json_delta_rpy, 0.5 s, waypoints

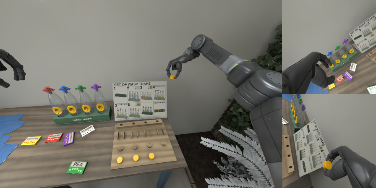R 664 -201 362, 0 0 -100, 70 71 0, 25, tips 14 27 125, 23 66 125, 6 67 126, -10 43 56, -22 42 51. L 380 439 483, 0 0 -100, -100 -9 0, 32, tips 15 -23 124, 24 -70 125, 6 -71 125, -10 -40 66, -22 -39 60. Base. Head 0 36. Camera 82 1 645, 81 0 -59, 0 -100 0

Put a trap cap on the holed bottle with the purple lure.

{"right": {"position": {"x": 0.3, "y": -4.0, "z": -1.0}, "rotation": {"roll": 0.1, "pitch": 0.1, "yaw": -0.2}, "grip": 0.10, "thumb": {"thumb_x": 0.0, "thumb_y": 5.8, "thumb_z": -1.9}, "index": {"index_x": -0.4, "index_y": -1.9, "index_z": -0.4}, "middle": {"middle_x": 0.0, "middle_y": -4.2, "middle_z": -2.0}, "ring": {"ring_x": -0.2, "ring_y": -0.7, "ring_z": 0.2}, "little": {"little_x": 0.9, "little_y": -1.4, "little_z": 1.4}}, "left": {"position": {"x": 0.6, "y": -4.6, "z": 1.3}, "rotation": {"roll": 0.0, "pitch": 0.1, "yaw": 0.1}, "thumb": {"thumb_x": 0.2, "thumb_y": -0.3, "thumb_z": 0.0}, "index": {"index_x": 0.0, "index_y": 0.3, "index_z": 0.0}, "middle": {"middle_x": 0.0, "middle_y": -0.6, "middle_z": 0.7}, "ring": {"ring_x": -0.1, "ring_y": -0.3, "ring_z": -0.6}, "little": {"little_x": 0.2, "little_y": 0.0, "little_z": 0.0}}, "base": {"forward": 1.0, "left": 26.8, "turn_left": 2.4}, "head": {"pan": 0.1, "tilt": 0.1}}
